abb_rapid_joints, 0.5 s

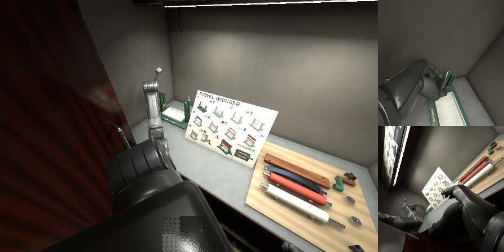R joints -31 12 -2 139 -86 58 -162, 197 -21 182, -28 96 6, 96 27 3, 96, tips 15 -12 123, 21 106 124, 4 106 125, -13 107 122, -28 104 102. L joints 12 40 71 89 -1 -74 62, 205 852 194, 62 37 -69, 51 -86 0, 17, tips 15 -24 124, 15 -70 126, 6 -44 74, -10 -40 66, -21 -39 60. Torso joints 388. Base. Head 63 41. Camera 26 78 588, 34 67 -66, 89 -45 0
T_ROB_R: MoveAbsJ [-31.1,12.2,-2.5,138.7,-86.2,58.0,-162.5], vmax, fine, tool0;
T_ROB_R: g_MoveTo 96.0;
T_ROB_R: Set_thumb [15.0,-12.0,123.1];
T_ROB_R: Set_index [21.1,105.7,124.2];
T_ROB_R: Set_middle [4.0,106.3,125.3];
T_ROB_R: Set_ring [-12.5,106.7,121.6];
T_ROB_R: Set_little [-28.1,104.4,102.2];
T_ROB_L: MoveAbsJ [11.9,40.3,70.7,88.8,-0.6,-74.1,61.8], vmax, fine, tool0;
T_ROB_L: g_MoveTo 17.2;
T_ROB_L: Set_thumb [14.9,-24.4,124.3];
T_ROB_L: Set_index [15.3,-69.7,125.7];
T_ROB_L: Set_middle [6.2,-43.5,74.1];
T_ROB_L: Set_ring [-9.7,-40.3,66.1];
T_ROB_L: Set_little [-21.1,-38.8,59.9];
Set_torso [388.4];
Set_base [0.0,0.0,0.0];
Set_head [63.0,41.3];

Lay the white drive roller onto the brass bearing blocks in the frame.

T_ROB_R: MoveAbsJ [-31.1,12.2,-2.4,138.7,-86.2,58.0,-162.5], vmax, fine, tool0;
T_ROB_L: MoveAbsJ [11.9,40.4,70.7,88.8,-0.6,-74.2,61.8], vmax, fine, tool0;
T_ROB_L: g_MoveTo 72.8;
T_ROB_L: Set_thumb [14.8,8.7,124.8];
T_ROB_L: Set_index [20.5,-99.6,126.4];
T_ROB_L: Set_middle [4.0,-87.1,124.1];
T_ROB_L: Set_ring [-9.8,-40.5,66.1];
T_ROB_L: Set_little [-20.8,-38.7,59.9];
